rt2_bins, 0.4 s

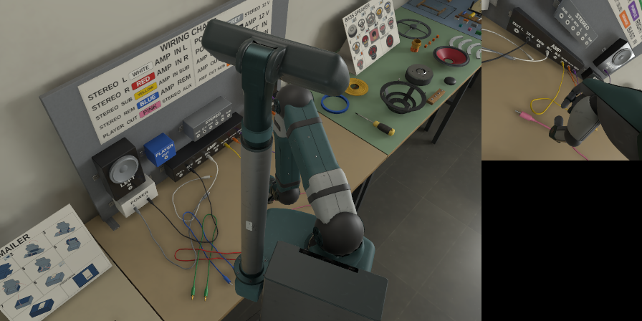R 367 277 78, 9 9 -99, 77 63 13, 11, tips 17 29 106, 17 65 108, 6 44 74. Base. Camera -473 30 1326, 59 24 -77, 38 -93 0

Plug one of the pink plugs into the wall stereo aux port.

0 121 139 103 126 127 137 226 128 128 128 128 128 128 128 128 128 128 128 128
